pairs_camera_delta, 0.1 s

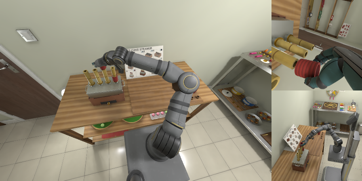R -216 -170 570, -27 -29 92, -94 28 -19, 37, tips 13 14 104, 20 63 106, 5 63 105. Base. Camera 710, 0 -62 -79

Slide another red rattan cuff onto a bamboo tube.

position x=+0 y=+2 z=+1 rotation rx=-1.2 ry=+0.4 rz=-0.3 grip=-15 thumb thumb_x=+0 thumb_y=+6 thumb_z=+0 index index_x=+0 index_y=-4 index_z=+0 middle middle_x=+0 middle_y=-2 middle_z=+0 | base forward=+0 left=+0 turn_left=+0.0
